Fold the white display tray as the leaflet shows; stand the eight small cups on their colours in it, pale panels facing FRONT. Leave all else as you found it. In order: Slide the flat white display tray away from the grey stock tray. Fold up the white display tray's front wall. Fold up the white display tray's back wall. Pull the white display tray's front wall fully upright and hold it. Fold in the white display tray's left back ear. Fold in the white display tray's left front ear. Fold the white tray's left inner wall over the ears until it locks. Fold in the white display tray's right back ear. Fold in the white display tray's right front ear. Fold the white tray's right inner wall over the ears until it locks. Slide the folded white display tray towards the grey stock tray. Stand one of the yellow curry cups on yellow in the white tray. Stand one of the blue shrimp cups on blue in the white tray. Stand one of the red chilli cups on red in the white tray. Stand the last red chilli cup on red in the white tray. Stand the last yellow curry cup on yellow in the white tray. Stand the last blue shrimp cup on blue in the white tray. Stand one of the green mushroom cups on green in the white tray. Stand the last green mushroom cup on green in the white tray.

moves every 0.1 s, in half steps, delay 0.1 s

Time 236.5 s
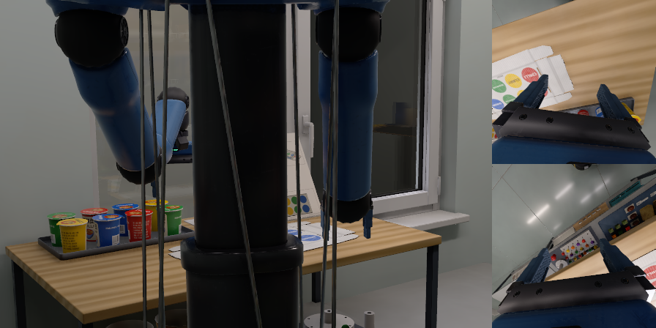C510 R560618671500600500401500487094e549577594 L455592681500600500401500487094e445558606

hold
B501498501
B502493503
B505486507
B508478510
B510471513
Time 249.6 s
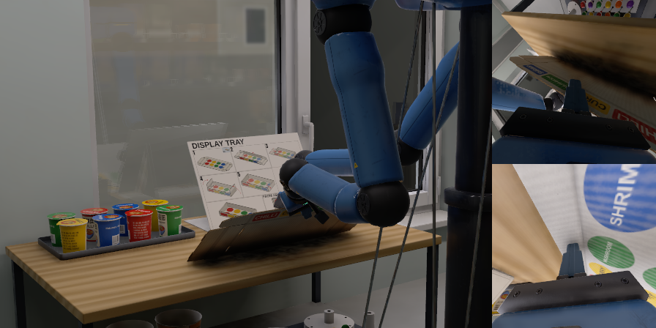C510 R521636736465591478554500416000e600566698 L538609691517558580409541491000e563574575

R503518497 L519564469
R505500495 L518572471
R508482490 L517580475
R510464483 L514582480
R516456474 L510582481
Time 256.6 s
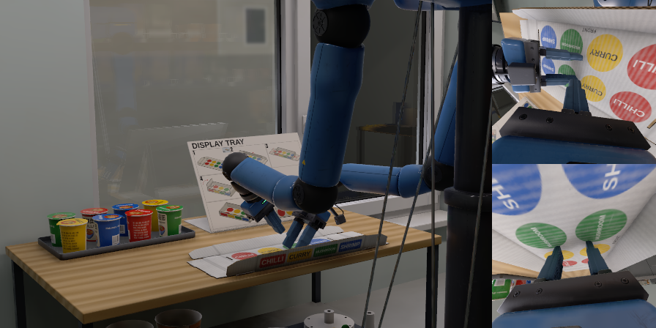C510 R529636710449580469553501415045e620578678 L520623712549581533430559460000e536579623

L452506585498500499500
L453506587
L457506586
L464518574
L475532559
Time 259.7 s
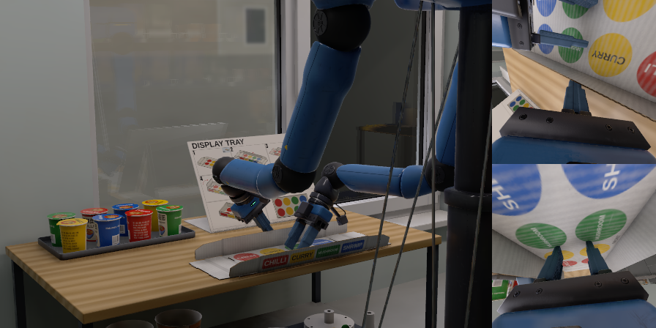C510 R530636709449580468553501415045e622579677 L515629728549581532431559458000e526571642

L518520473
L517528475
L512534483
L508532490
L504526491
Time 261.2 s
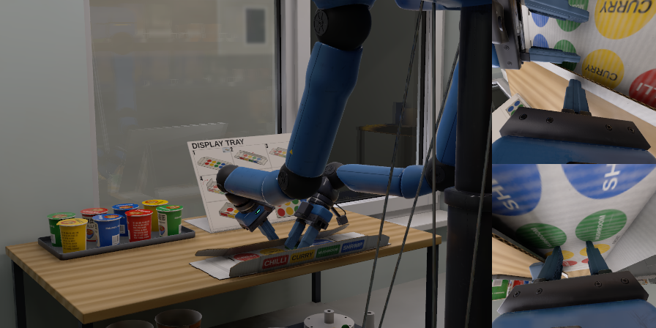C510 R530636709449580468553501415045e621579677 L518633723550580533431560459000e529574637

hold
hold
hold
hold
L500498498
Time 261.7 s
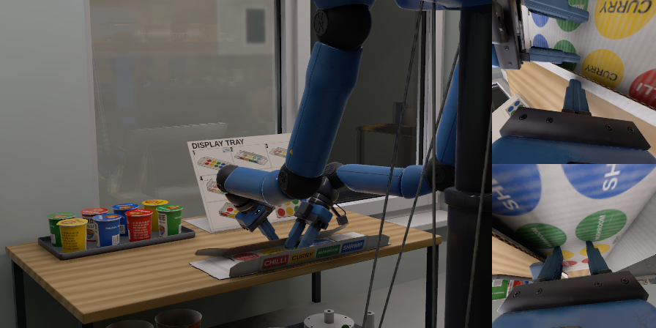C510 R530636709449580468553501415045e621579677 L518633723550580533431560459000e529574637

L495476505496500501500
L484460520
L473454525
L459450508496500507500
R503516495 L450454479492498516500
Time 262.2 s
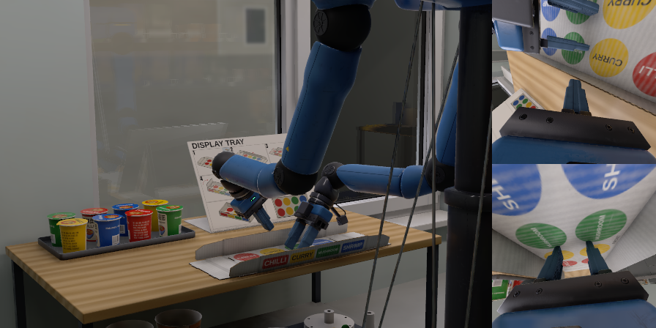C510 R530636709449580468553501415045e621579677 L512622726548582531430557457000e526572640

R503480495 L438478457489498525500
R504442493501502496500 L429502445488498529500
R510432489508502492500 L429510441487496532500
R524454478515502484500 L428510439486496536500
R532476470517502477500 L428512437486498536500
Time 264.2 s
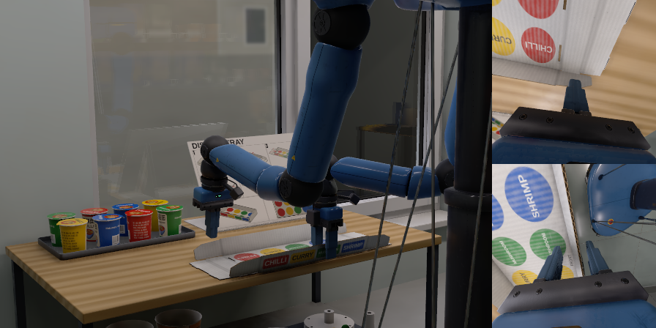C510 R548635692499600500553500415046e625580668 L475623697493599512416500446000e529576629

R500500500500500500460
R500500500500500500460
R500500500500500500460
hold
hold
R500500500500500500465
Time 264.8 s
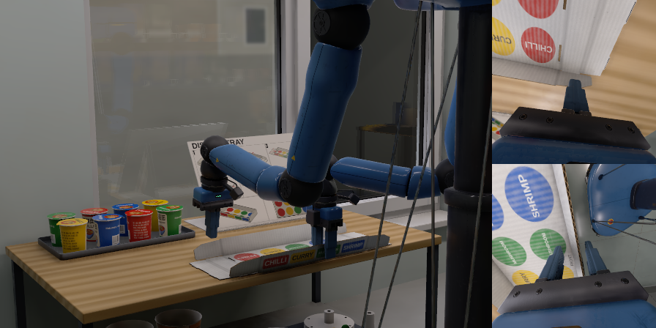C510 R548635692499600500553500415027e625580668 L475623697493599512416500446000e529576629

hold
hold
hold
hold
R506500490
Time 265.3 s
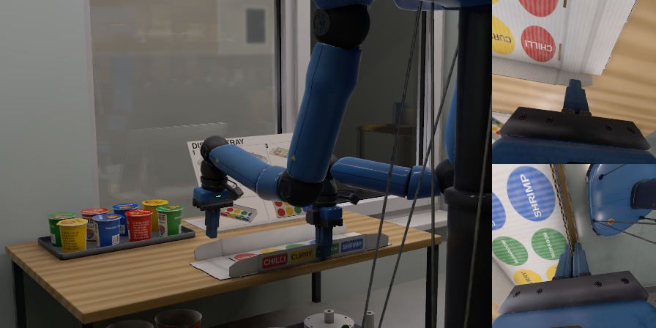C510 R548635692499600500553500415007e625580668 L475623697493599512416500446000e529576629

R517500477
R523500468
R526500463500498498500
R526500463
R525500465
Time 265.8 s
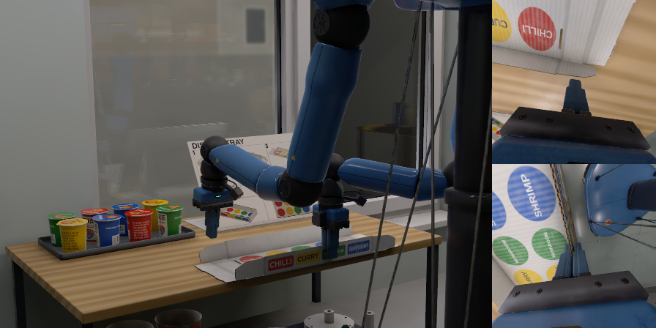C510 R553635685500600500553500415007e632581665 L475623697493599512416500446000e529576629

R518500473500498500500
R509500488
hold
hold
L506538492490500494500
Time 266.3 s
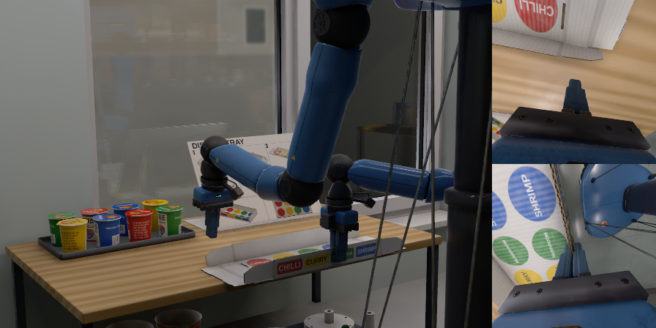C510 R556635681499600500554501416006e635581665 L475623697493599512416500446000e529576629

L510570483481500488500
L508560463483500490500
L505534441490500494500
L520516429
L537502432
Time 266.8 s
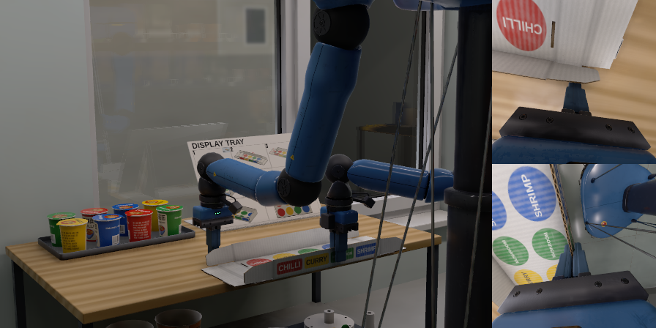C510 R556635681500600500554500416006e635581665 L477635688500600500416500446000e530578625

L559506443
L571506463
L578504490
L577504513
L568506537
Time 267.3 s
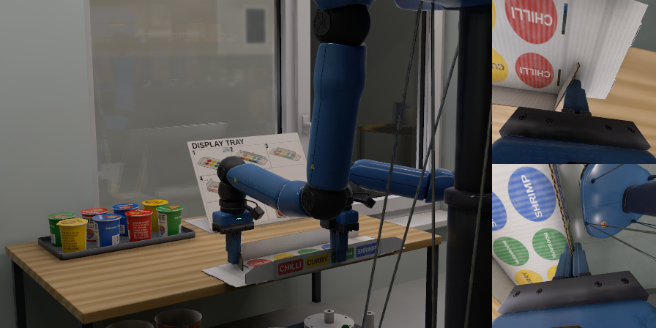C510 R557635680500600500555501416007e635581665 L492635678499600501416500446000e541581614

L554504555
L532504564
L514502560
L505502538
hold
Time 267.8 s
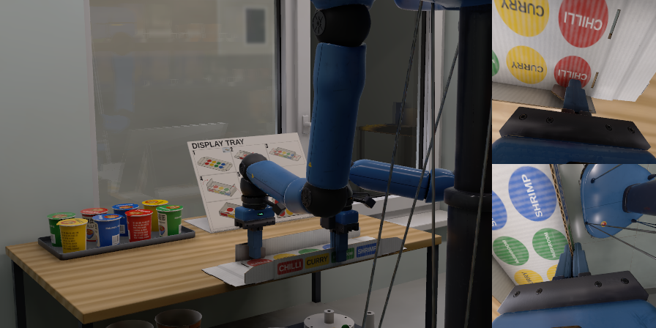C510 R556635681500600500554501416006e635581665 L504635692499600500416499446000e540580621

hold
hold
L494476466
L488452433
L489444429507500503500
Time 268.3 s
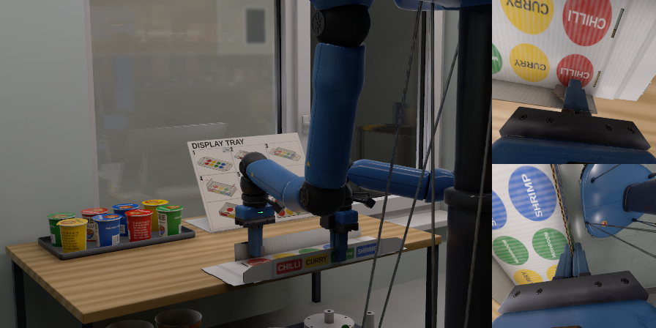C510 R556635681499600500553501415006e635581665 L503631688499600500416500446000e542581616

L497452433512500507500
L510470422
L523488406
L528496401500500500500
L528496401
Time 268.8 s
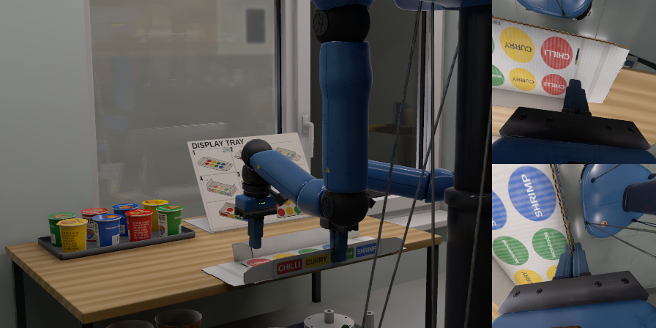C510 R556635681499600500554501416006e635581665 L505623665496600506416500446000e554581596

L528496399
L527504403
L520536429493500497500
L509566459490500494500
L481562490491500496500
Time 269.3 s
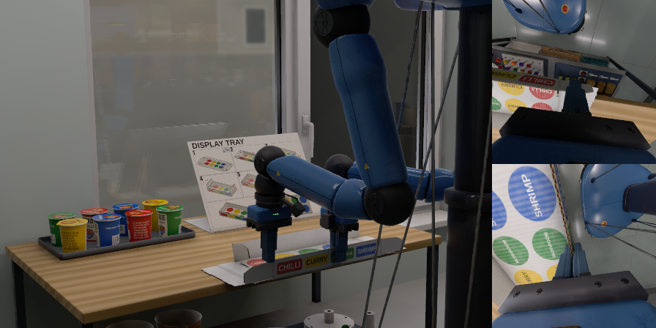C510 R556635680499600501554501416006e635581665 L511628642498600504416500446000e569576584

L455540517493500497500
L446518541
L453504560
L476498571
L498498577
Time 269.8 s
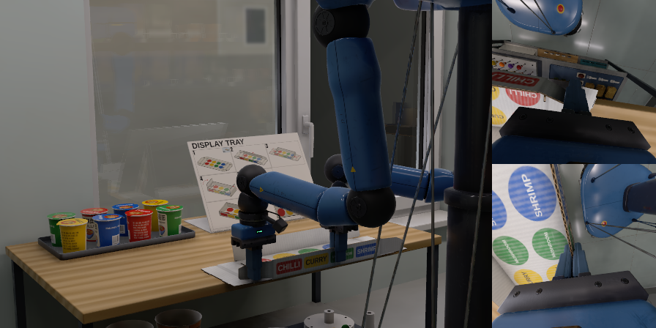C510 R556635681499600500553501415006e635581665 L501635651500600500416500446000e556580596

L523498573
L545498561
L562500543
L571500522
L568500500
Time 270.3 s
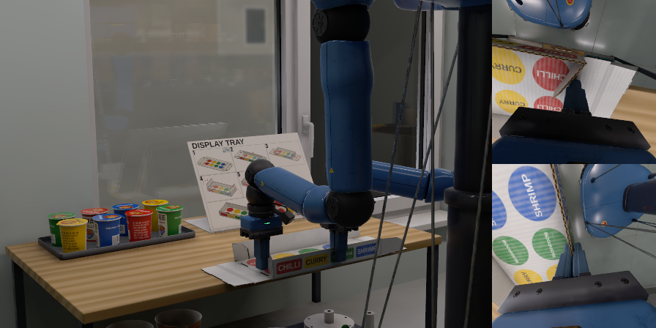C510 R556635681499600500553501415006e635581665 L511635667499600499416499446000e552581597

L556500487
L534500488
L506494499
L463472511
L431452514502500500500
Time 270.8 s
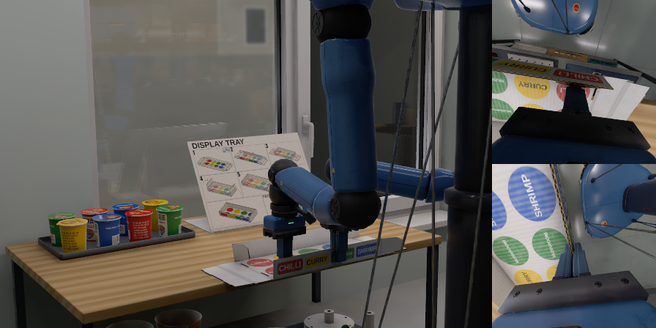C510 R556635680499600501554501416006e635581665 L521635665500600500416500446000e553580592

L424450499512500497500
L431460479521500495500
L436482454522498489500
L435504435520498481500
L434514427521498477500
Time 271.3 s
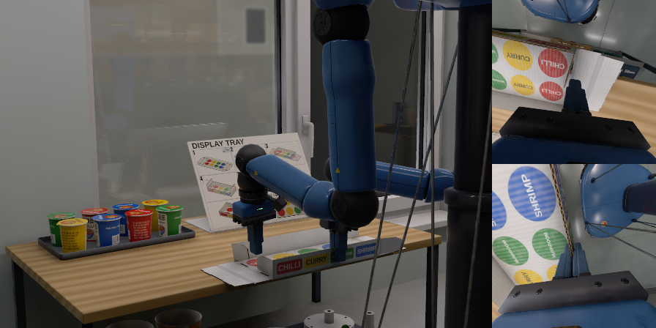C510 R556635681499600500554501416006e635581665 L501625660507599515417514446000e555581600

L434518427521498477500
L434524431519500477500
L438532437514502474500
L449554450503506470500
L464570467495510470500
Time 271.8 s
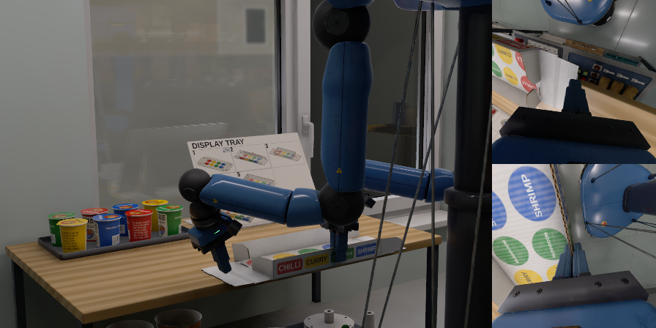C510 R556635681499600500554501416006e635581665 L483632642531590531424543451000e540581607

L480548484494508483500
L493516496
L502500500498500500500
hold
L502504501500500500540
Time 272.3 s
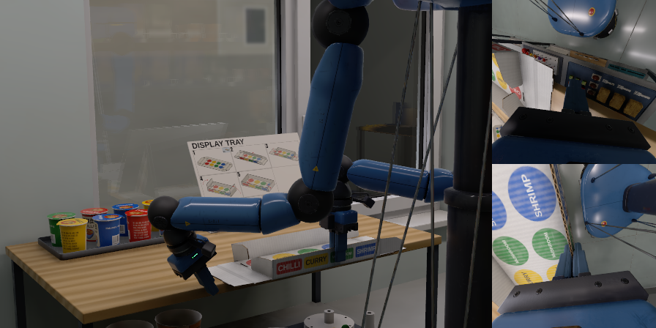C510 R556635681499600500554501416006e635581665 L479640639542586527427550453000e532580608

L503524503
L505542505
L515538511
L524522515
L524494515
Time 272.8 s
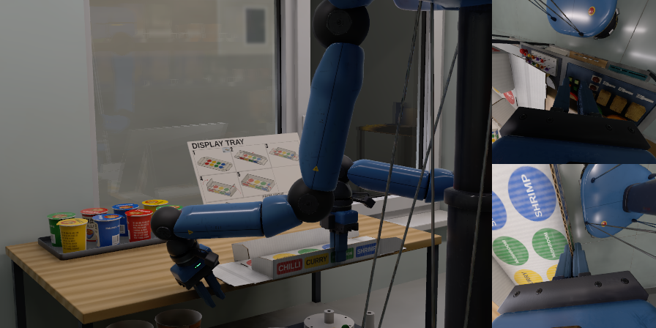C510 R556635681499600500554501416006e635581665 L482648641543586527427551453034e534580608

L517468510
L512456507500500502500
L512450507501500504500
L519442512502498510500
L526438516503496514500
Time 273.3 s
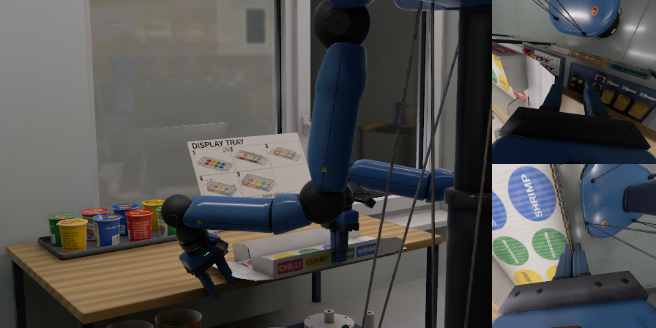C510 R557635681500600500554501416006e635581665 L485637643539588528426548453039e541581607

L538436524504496516500
L546440530504500518500
L553450535504502516500
L556462538501502512500
L556478536497502507500
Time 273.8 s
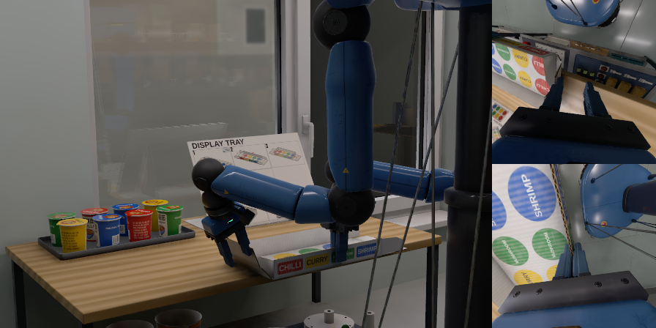C510 R557635681500600500554501416006e635581665 L497622651524592531420537453040e556581601

L551494533497502505500
L544510529496502501500
L538520522494500499500
L529530518485500499500
L524536513480500501500
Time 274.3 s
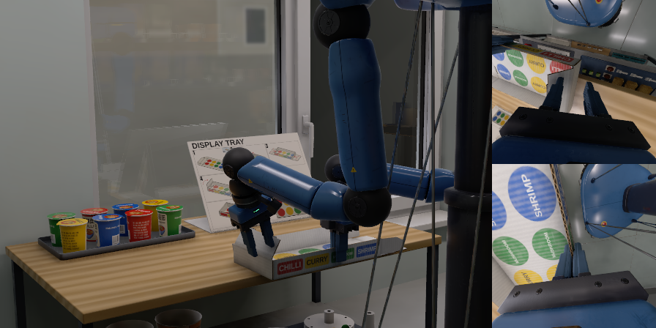C510 R557635681499600501554501416006e635581665 L509622658521594525418531452040e559580596

L510530506479498505500
L498524499480498511500
L493516497488500509500
hold
hold
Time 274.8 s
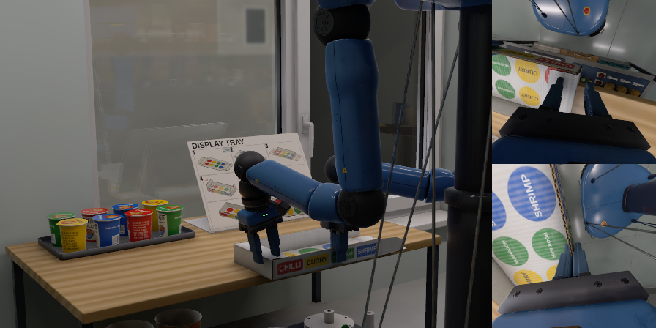C510 R557635681500600500554501416006e635581665 L511627659516598511417519447040e556580596

L498508499
L498514499495500505500
L498522499492500510500
L498524499493500512500
L498526499493500512500
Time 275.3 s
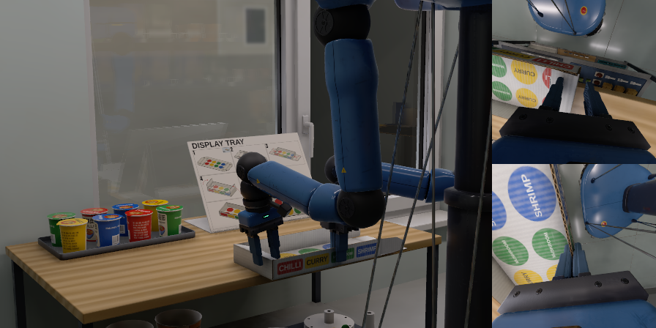C510 R557635681499600501554501416006e635581665 L511628659512599508416515447041e556580595

hold
hold
hold
L496510499501498494500
L495496497505498486500
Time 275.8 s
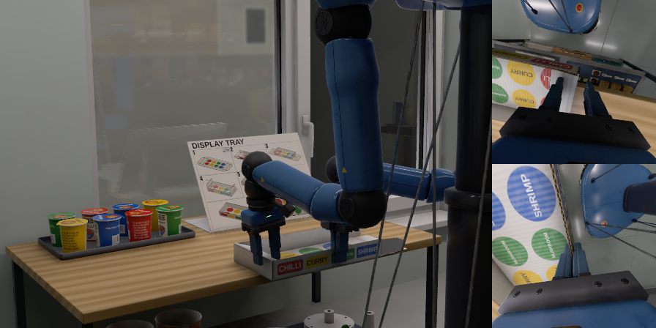C510 R557636680499600501554501416007e635581665 L511628659510599508416512447040e557580595

L493496497504500489500
L497502497
hold
L500506498499500502500
L500512500495500505500
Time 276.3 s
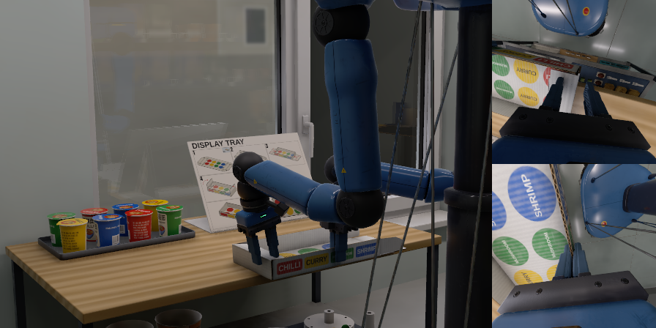C510 R556635681499600501554501416006e635581665 L510628659516598511417520448040e556580596

L500518500492500510500
L500524500493500512500
L500524498492500510500
L500520498
L500518498497500503500
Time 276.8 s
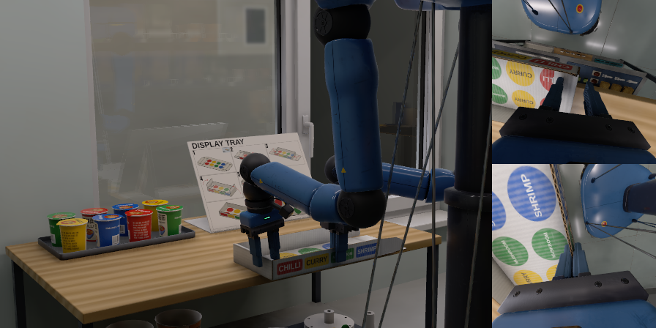C510 R556635680499600501554501416006e635581665 L510630659509599507416511447040e556580595

hold
hold
L497500497503498493500
L495486497507498486500
L495488497506500490500
